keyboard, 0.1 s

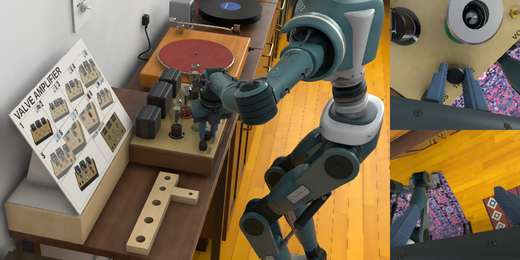R 412 776 2104, 0 100 0, 41 0 91, 110. L 78 998 1487, -5 99 17, 96 0 29, 23. Base. Camera 1848, 2 55 83, 100 -4 0

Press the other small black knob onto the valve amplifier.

L> x23
